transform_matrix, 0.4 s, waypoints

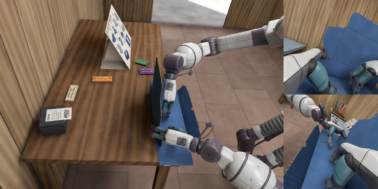R 687 -31 803, 0 0 -100, 27 96 0, 64, tips 21 16 153, 29 101 154, 6 99 154. L 729 115 818, 38 -79 -48, -92 -28 -28, 80, tips 21 -8 153, 30 -108 154, 6 -109 154. Base. Camera 899 818 1673, -6 -74 -67, -100 2 7
right matrix: -0.962 0.271 0.001 0.687 0.271 0.962 0.000 -0.031 -0.001 0.000 -1.000 0.803; gripper: 0.064; thumb: 0.021 0.016 0.153; index: 0.029 0.101 0.154; middle: 0.006 0.099 0.154
left matrix: -0.085 -0.920 0.383 0.729 -0.549 -0.278 -0.788 0.115 0.832 -0.277 -0.481 0.818; gripper: 0.080; thumb: 0.021 -0.008 0.153; index: 0.030 -0.108 0.154; middle: 0.006 -0.109 0.154
base: 0.000 0.000 0.000

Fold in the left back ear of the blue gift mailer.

right matrix: -0.961 0.278 -0.003 0.686 0.278 0.961 0.000 -0.033 0.002 -0.001 -1.000 0.794; gripper: 0.047; thumb: 0.022 0.025 0.153; index: 0.029 0.093 0.154; middle: 0.006 0.096 0.154
left matrix: -0.124 -0.909 0.399 0.728 -0.539 -0.276 -0.796 0.113 0.833 -0.313 -0.455 0.794; gripper: 0.079; index: 0.030 -0.106 0.155; middle: 0.006 -0.107 0.154
base: 0.000 -0.001 0.000
